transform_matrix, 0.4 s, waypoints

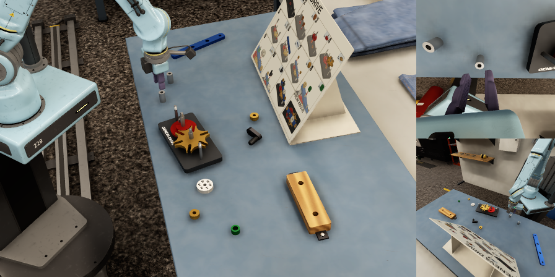R 412 240 69, -1 0 -100, 86 -51 -1, 27. Camera 1344 -786 1064, -46 60 -66, 83 56 -7
matrix: 0.513 0.858 -0.007 0.412 0.858 -0.513 0.001 0.240 -0.002 -0.006 -1.000 0.069; gripper: 0.027

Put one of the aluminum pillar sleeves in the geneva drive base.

matrix: 0.513 0.858 -0.007 0.411 0.858 -0.513 0.002 0.242 -0.002 -0.007 -1.000 0.033
